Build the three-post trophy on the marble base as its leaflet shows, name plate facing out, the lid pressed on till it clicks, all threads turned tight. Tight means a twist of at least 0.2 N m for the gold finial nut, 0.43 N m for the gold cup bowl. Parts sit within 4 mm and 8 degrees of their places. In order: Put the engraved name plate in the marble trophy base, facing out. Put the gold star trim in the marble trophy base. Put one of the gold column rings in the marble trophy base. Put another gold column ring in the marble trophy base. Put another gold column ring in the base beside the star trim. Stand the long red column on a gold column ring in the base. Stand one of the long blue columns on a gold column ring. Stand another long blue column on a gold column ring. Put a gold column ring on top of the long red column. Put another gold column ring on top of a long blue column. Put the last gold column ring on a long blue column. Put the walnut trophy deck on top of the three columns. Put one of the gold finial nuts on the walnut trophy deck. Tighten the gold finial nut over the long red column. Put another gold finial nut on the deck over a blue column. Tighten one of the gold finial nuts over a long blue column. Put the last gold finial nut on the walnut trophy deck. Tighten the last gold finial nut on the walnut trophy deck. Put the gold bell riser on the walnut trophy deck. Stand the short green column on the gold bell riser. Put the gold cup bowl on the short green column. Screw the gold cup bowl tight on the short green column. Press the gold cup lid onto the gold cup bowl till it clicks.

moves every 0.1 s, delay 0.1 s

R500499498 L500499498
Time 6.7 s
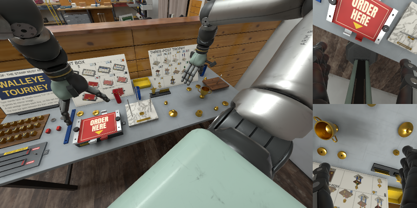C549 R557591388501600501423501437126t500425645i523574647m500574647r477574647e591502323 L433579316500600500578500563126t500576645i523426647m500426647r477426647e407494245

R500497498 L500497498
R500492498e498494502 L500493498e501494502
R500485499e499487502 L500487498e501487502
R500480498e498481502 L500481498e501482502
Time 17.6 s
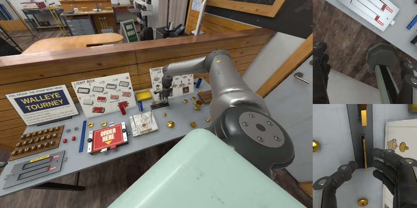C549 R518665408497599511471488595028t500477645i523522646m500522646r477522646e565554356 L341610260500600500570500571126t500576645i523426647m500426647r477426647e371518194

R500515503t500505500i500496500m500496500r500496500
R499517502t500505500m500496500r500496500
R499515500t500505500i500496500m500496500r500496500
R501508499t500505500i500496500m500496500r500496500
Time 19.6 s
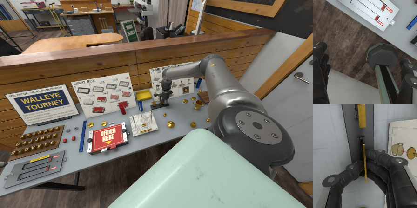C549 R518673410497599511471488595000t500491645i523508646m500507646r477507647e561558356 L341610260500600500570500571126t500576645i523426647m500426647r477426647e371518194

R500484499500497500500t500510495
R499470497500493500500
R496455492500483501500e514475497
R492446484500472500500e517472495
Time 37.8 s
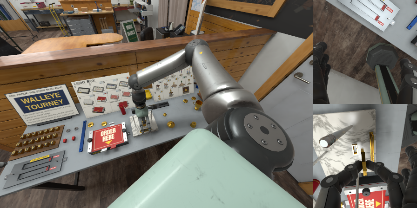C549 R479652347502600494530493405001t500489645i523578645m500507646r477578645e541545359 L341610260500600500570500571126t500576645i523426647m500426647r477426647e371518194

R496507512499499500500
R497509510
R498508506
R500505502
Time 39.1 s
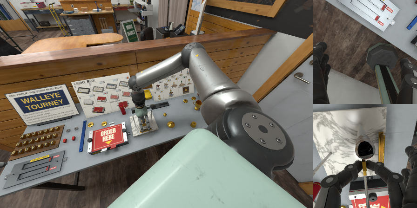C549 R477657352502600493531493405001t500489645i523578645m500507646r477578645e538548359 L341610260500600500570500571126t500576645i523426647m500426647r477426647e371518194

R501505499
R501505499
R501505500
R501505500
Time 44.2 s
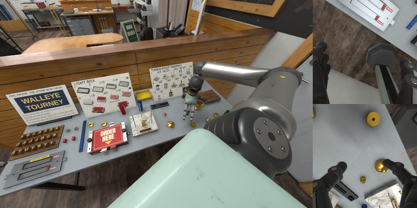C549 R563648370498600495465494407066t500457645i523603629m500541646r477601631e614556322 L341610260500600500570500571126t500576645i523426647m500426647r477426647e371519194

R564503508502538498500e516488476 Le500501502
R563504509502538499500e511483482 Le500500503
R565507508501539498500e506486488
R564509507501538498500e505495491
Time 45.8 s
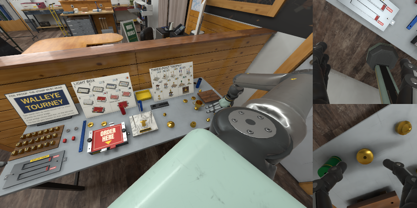C549 R627668377500600500401500511066t500457645i523603629m500541646r477601631e617553317 L341610260500600500570500571126t500576645i523426647m500426647r477426647e371518194

R498499498
hold
hold
hold
R501509503t500503500m500497500r500502498
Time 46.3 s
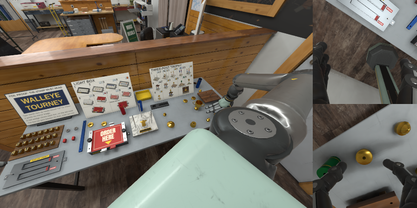C549 R627668377500600500401500511066t500457645i523603629m500541646r477601631e617553317 L341610260500600500570500571126t500576645i523426647m500426647r477426647e371518194

R502520506t500505500m500495500
R501523504
R500521501t500505500m500495500
R500512499t500505500m500495500
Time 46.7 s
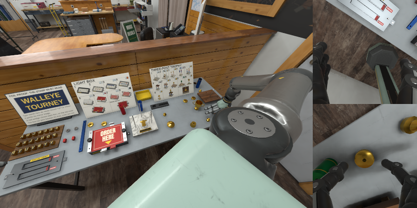C549 R627675379500600499401500511060t500460645i523603629m500538646r477600631e613555323 L341610260500600500570500571126t500576645i523426647m500426647r477426647e371518194

Rt500505500m500495500
Rt500505500m500495500
Rt500505500m500495500
Rt500505500m500495500
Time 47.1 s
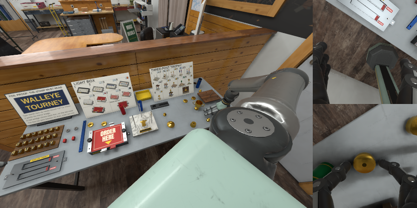C549 R628678379500600500401500512050t500465645i523603629m500533646r477600632e612556324 L341610260500600500570500571126t500576645i523426647m500426647r477426647e371518194

Rt500505500m500495500
Rt500505500m500495500
Rt500505500m500495500
R500499498t500501500m500499500
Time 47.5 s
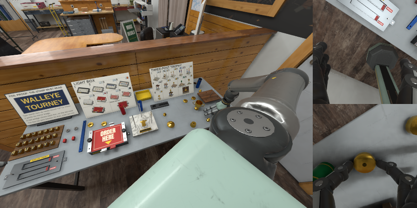C549 R627678379500600500401500511040t500471645i523603629m500528647r477600632e612556324 L341610260500600500570500571126t500576645i523426647m500426647r477426647e371518194

Rt500504499i500498502m500493498r500502498
Rt500508497i500494505m500487496r500498501
Rt500511497m500483495r500495504
Ri500494505r500494505
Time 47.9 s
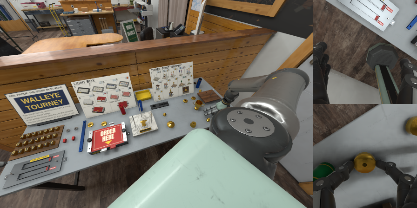C549 R627678379500600500401500512037t500472645i523601630m500526646r477599633e612556324 L341610260500600500570500571126t500576645i523426647m500426647r477426647e371518194

Rt500511497i500494505r500495503
Ri500494505r500497502
Ri500493505r500497502
R500497499r500494503
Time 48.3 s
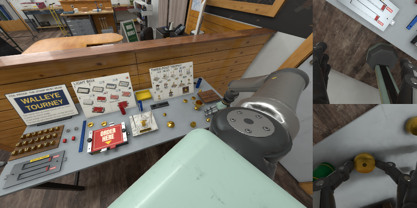C549 R627678379500600500401500511036t500472645i523594636m500526646r477591639e612556324 L341610260500600500570500571126t500576645i523426647m500426647r477426647e371518194

R499490499
R497482498i500497502
R490479494i500496502r500495503
R479480490r500494503
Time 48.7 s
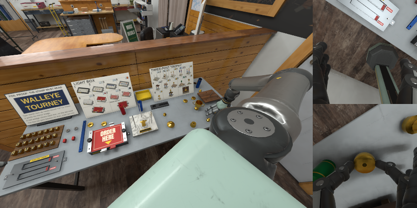C549 R627675379500600500401500511036t500472645i523589640m500526646r477585642e613555322 L341610260500600500570500571126t500576645i523426647m500426647r477426647e371518194

R464481486
R450480483i500496502e510498481
R443480482
R441481483i500496502r500499501
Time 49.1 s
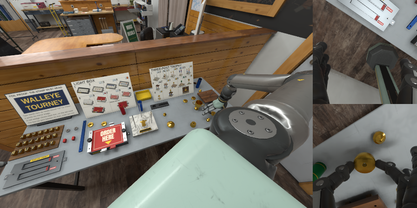C549 R608665373500600500401500511036t500472645i523584643m500526646r477579645e620552312 L341610260500600500570500571126t500576645i523426647m500426647r477426647e371518195

R439483484499501500500
R439484486499503501500i500497501
R438483488500506501500
R439483489500509500500i500497501r500501499
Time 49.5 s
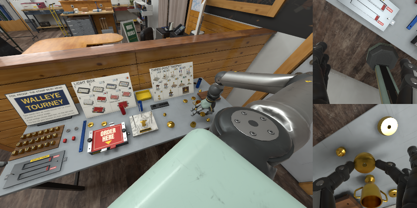C549 R585658368500600500401500513036t500472645i523580644m500526646r477578645e619552313 L341610260500600500570500571126t500576645i523426647m500426647r477426647e371518195

R437482491499512500500
R437482493499514501500
R439483495500515501500r500499500
R438482496500515500500
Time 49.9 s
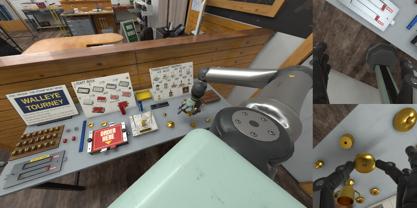C549 R558651364500600500405500530036t500472645i523578645m500526646r477579645e612553324 L341610260500600500570500571126t500576645i523426647m500426647r477426647e371518195

R437481497500515500500
R439481499500516501500e457498539
R438481501499515501500e452493537
R437480504499515500500e445484535
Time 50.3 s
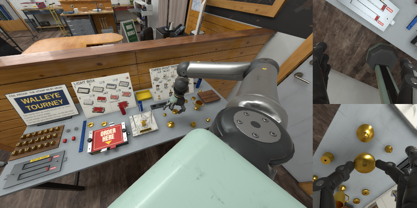C549 R531643364500600500414500551036t500472645i523578645m500526646r477578645e596554340 L341610260500600500570500571126t500576645i523426647m500426647r477426647e371518194

R438480506500514500500e441475530
R439478508501512500500e440465523
R440478510500509500500e437461517
R442479513500506501500e438464510
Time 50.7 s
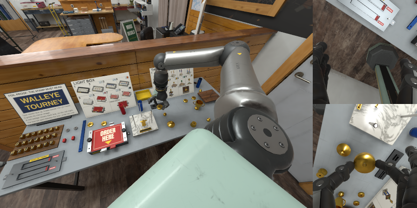C549 R500632367500600500427500569036t500472645i523578645m500526646r477578645e564538355 L341609260500600500570500571126t500576645i523426647m500426647r477426647e371517194

R446482515e442476505
R451484515
R466491512
R480497508
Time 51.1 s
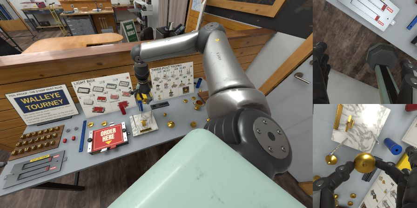C549 R479626373500600500430500572036t500472645i523578645m500526646r477578645e547532356 L341610260500600500570500571126t500576645i523426647m500426647r477426647e372518194

R492499504
hold
R502500499
hold
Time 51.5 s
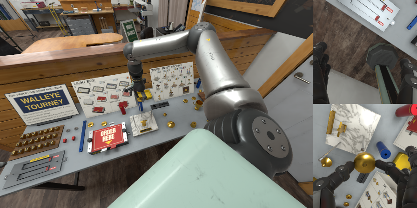C549 R474625376500600500430500571036t500472645i523578645m500526646r477578645e541532356 L341610260500600500570500571126t500576645i523426647m500426647r477426647e372518194

hold
hold
R502500500
R503499500
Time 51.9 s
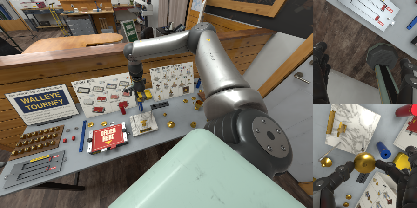C549 R474626376499600500430500571036t500472645i523578645m500526646r477578645e541532356 L341610260500600500570500571126t500576645i523426647m500426647r477426647e372518194

hold
R502499499
hold
hold
R496503494500501499500
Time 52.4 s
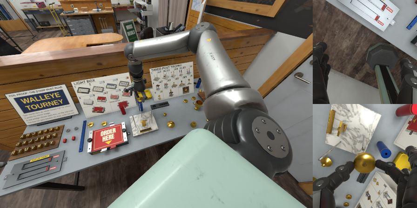C549 R474626376499600500430500571036t500472645i523578645m500526646r477578645e541532356 L341610260500600500570500571126t500576645i523426647m500426647r477426647e371518194

R493507489499501499500
R494509490
R497508495
R500505497
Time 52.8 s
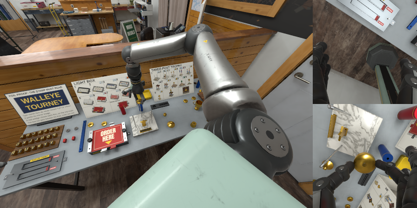C549 R471629373500600499431501572036t500472645i523578645m500526646r477578645e538534357 L341610260500600500570500571126t500576645i523426647m500426647r477426647e372518194

hold
hold
R501499500
R501499500499499500500
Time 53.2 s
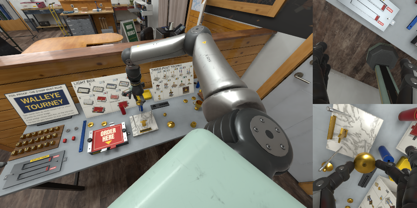C549 R471630372500600499431501572036t500472645i523578645m500526646r477578645e538534357 L341610260500600500570500571126t500576645i523426647m500426647r477426647e371518194

hold
R501500500499499501500
R501501500
R501503500
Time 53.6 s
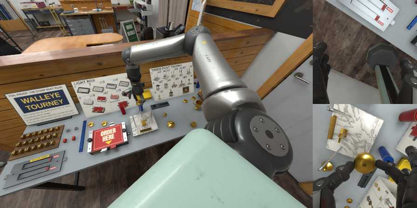C549 R471630373500600497430502571036t500472645i523578645m500526646r477578645e539534357 L341610260500600500570500571126t500576645i523426647m500426647r477426647e372518194

R501504499
R501504499
R501504499
R501504499
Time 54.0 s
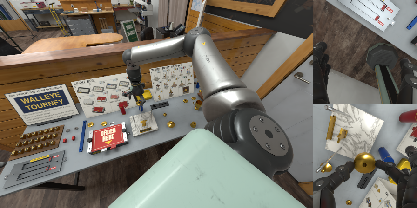C549 R471632373500600497430502571036t500472645i523578645m500526646r477578645e538536357 L341610260500600500570500571126t500576645i523426647m500426647r477426647e372518194

R502504499
R502504499
R501504499
R501503500
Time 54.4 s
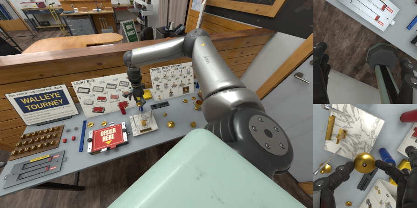C549 R471634373500600497430502571036t500472645i523578645m500526646r477578645e538537357 L341610260500600500570500571126t500576645i523426647m500426647r477426647e372518194

hold
R501500499
hold
hold
R500509498506500494500
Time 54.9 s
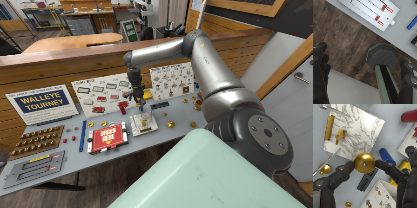C549 R471635373500600497430502571036t500472645i523578645m500526646r477578645e538537357 L341610260500600500570500571126t500576645i523426647m500426647r477426647e372518194

R499519497513500487500e457501495
R498526496518500481500e437506489
R497529496520500480500e429515483
R498533496517500484500m500484496
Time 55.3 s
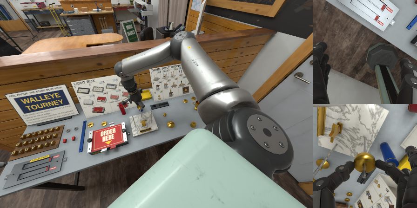C549 R470644373521596517430502572030t500476644i523578645m500523645r477578645e514540353 L341610260500600500570500571126t500576645i523426647m500426647r477426647e371518194

R501537495512500488500t500507499m500485496
R503539497507500494500
R504541497
R504538498
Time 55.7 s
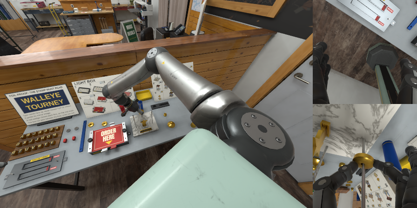C549 R471658373535588531431502572026t500479643i523578645m500522646r477578645e503550349 L342611260500600500570500571126t500576645i523426647m500426647r477426647e372518194

R503532498
R503518498
hold
R503503498
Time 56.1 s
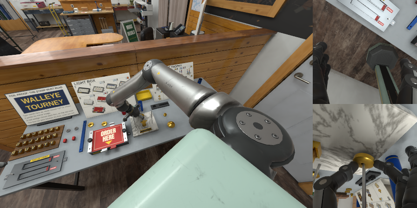C549 R470670372535588532431502572026t500479644i523578645m500523646r477578645e500559347 L342611260500600500570500571126t500576645i523426647m500426647r477426647e372518194

Re497500498
hold
hold
R503502498499500500500
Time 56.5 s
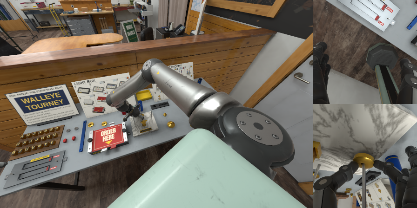C549 R470670373535588532431501572026t500479644i523578645m500523646r477578645e499558347 L342610260500600500570500571126t500576645i523426647m500426647r477426647e372518194

Li500495498r500495498
Li500487494r500487494
Li500477487r500477487
hold
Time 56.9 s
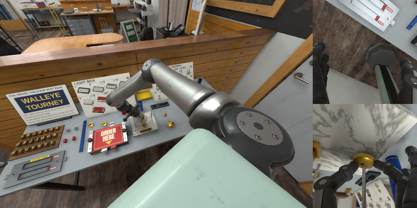C549 R470670372535588532430502572026t500479644i523578645m500523646r477578645e499558346 L342610260500600500570500571126t500576645i523421645m500426647r477421645e372518194

Li500484489r500484489
Li500491492r500491492
hold
hold
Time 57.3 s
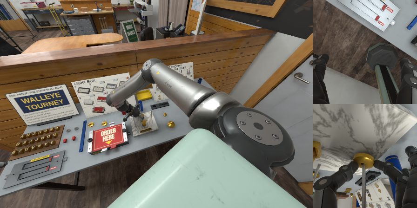C549 R470670372535588532430502572026t500479644i523578645m500523646r477578645e499558346 L342610260500600500570500571126t500576645i523400632m500426647r477400632e372518194

R502499500500500500500 Li500498499r500498499
hold
R502500499
R502500499
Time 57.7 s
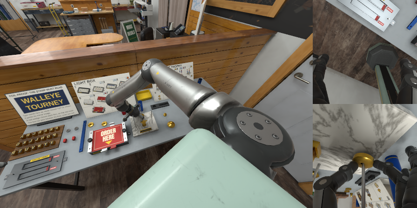C549 R470670373535588532430502572026t500479644i523578645m500522646r477578645e498558346 L342610260500600500570500571126t500576645i523397628m500426647r477397628e372518194

R502499500
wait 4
Rt500503499m500493498
Rt500499500m500500501
Rm500501500
Rt500499500
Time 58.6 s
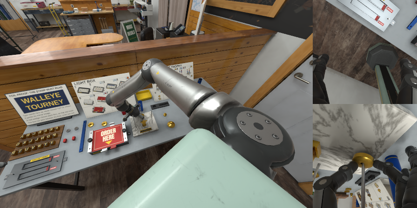C549 R470670373535588532430502572026t500478644i523578645m500522646r477578645e499558346 L342610260500600500570500571126t500576645i523397629m500426647r477397629e372518194

Rt500498500m500501499
Rt500497500
Rt500492501i500503499m500505500r500503499
Rt500487500i500513493m500509500r500513493
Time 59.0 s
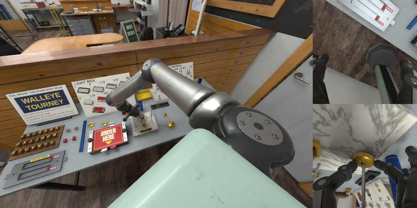C549 R470670373535588532430502572032t500476644i523578645m500525646r477578645e499558346 L342610260500600500570500571126t500576645i523397629m500426647r477397629e372518194

Rt500483500i500517491m500511500r500514492
Rt500489500i500518488r500516490
Rt500495500i500512491r500512492
Ri500508493m500502501r500509493
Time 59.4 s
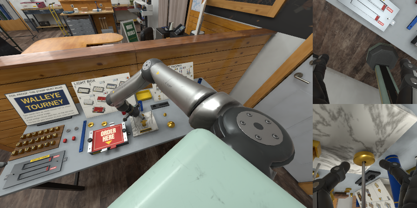C549 R470670373535588532430502572055t500462644i523597634m500535646r477595635e499558346 L342610260500600500570500571126t500576645i523397629m500426647r477397629e372518194

Ri500505496r500507495
R501499499
R499493496i500502499
R495483491499500501500r500501499
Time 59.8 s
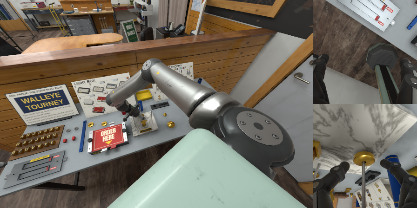C549 R470669372535588532430502572056t500462644i523602629m500536647r477602630e499558346 L342610260500600500570500571126t500576645i523397629m500426647r477397629e372518194

R492471488
R489462487498500502500e499474500 Le500500504
R490454489495500505500e506462502
R496451495493500507500i500502498e520458507
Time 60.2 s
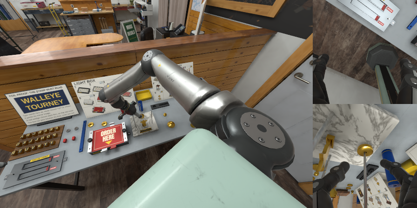C549 R465653367531591528430502571056t500462644i523601631m500536647r477602629e501545347 L342610260500600500570499571126t500576645i523397629m500426647r477397629e372518194

R506452504491500509500e538463513
R516458513490500510500e551473516
R529465524489501511500e562480516
R540473533488501512500e572488514
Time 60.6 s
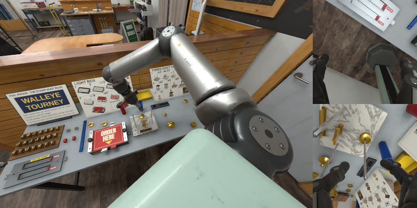C549 R468636370518597517430501571056t500462644i523601631m500536647r477602629e515533352 L342610260500600500570499571126t500576645i523397629m500426647r477397629e372518194

R548483538488500512500e574500510
R553493539489500511500e568510505
R553504536493500508500
R549513530
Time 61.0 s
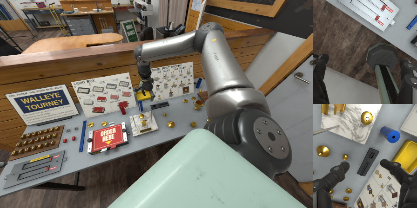C549 R491631387500600500430500571056t500462644i523601631m500536647r477602629e552533356 L341610260500600500570500571126t500576645i523397629m500426647r477397629e371518194

R537518519
R522520508
R511515502
hold
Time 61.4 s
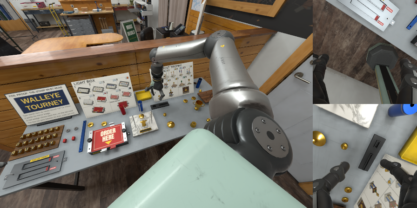C549 R502639393500600499430500571056t500462644i523601631m500536647r477602629e559537356 L341610260500600500570500571126t500576645i523397629m500426647r477397629e371518194

R501500499
hold
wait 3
R500499498
hold
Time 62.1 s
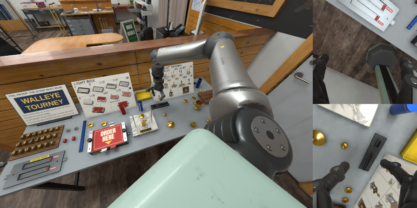C549 R503640393500600500430500571056t500462644i523601631m500536647r477602629e560538356 L341610260500600500570500571126t500576645i523397629m500426647r477397629e371518194

hold
hold
B503497495
B509490483
B518480467
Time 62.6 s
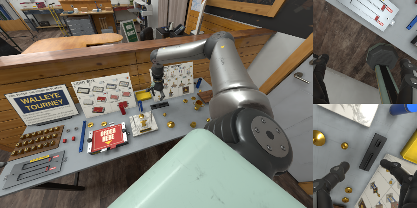C549 R503639393500600500430500571056t500462644i523601631m500536647r477602629e560538357 L341610260500600501570499571126t500576645i523397629m500426647r477397629e372518195

B526471452
B531465442
B533461436
B533460435
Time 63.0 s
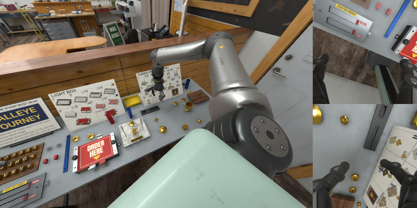C548 R503640394500600500430500571056t500462644i523601631m500536647r477602629e560538357 L342610261500600501570499571126t500576645i523397629m500426647r477397629e372518196

B532463438
B528467444
R500497496500500500500 B522475456
B514484472
